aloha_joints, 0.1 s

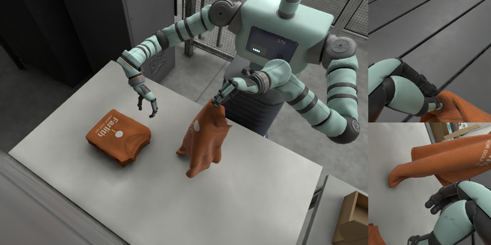R joints 35 53 -5 91 118 -96 -46, 532 -308 201, 41 4 -91, 4 100 7, 48, tips 13 9 104, 18 70 105, 3 69 105. L joints 76 38 -42 116 31 -74 83, 542 -23 477, 75 -39 -54, -48 25 -84, 0, tips 12 -30 105, 18 -42 106, 3 -44 107. Torso joints 291. Base. Camera 948 108 1028, -46 -27 -85, -52 85 2
[1.329, 0.664, -0.726, 2.025, 0.549, -1.299, 1.443, 0.00, 0.012, -0.030, 0.105, 0.018, -0.042, 0.106, 0.003, -0.044, 0.107, 0.619, 0.922, -0.093, 1.585, 2.056, -1.675, -0.803, 0.59, 0.013, 0.009, 0.104, 0.018, 0.070, 0.105, 0.003, 0.069, 0.105, 0.291, 0.000, 0.000, 0.000]

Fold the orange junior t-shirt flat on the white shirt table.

[1.338, 0.651, -0.725, 2.021, 0.553, -1.333, 1.453, 0.00, 0.018, -0.072, 0.080, 0.015, -0.015, 0.088, 0.005, -0.027, 0.096, 0.560, 0.900, -0.044, 1.647, 1.961, -1.573, -0.768, 0.83, 0.013, 0.000, 0.104, 0.018, 0.079, 0.105, 0.003, 0.079, 0.105, 0.291, 0.000, 0.000, 0.000]
